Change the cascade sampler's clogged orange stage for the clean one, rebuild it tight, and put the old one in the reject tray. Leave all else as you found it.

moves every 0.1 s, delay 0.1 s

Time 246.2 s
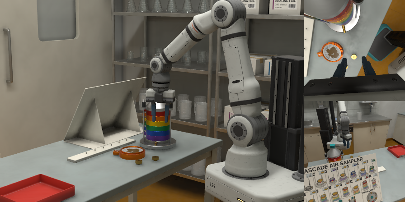C512 R509620709500600501599500487041e567508657

R492535480500443500500
R493536481500443500500
R493534482500446500500
R495529487500460500500
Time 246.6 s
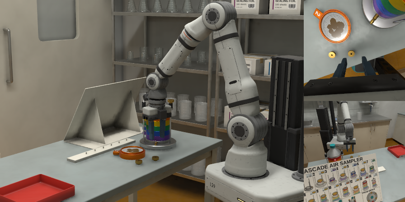C512 R506635701500600500576499565041e559510660

R497523493500477500500
R499514497499490501500
hold
R501500500500500500500
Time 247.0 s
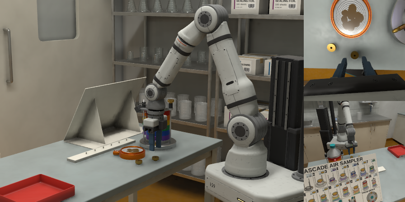C512 R505644698500600500552500585041e553512664

hold
hold
R500511501500500500496
R500523501
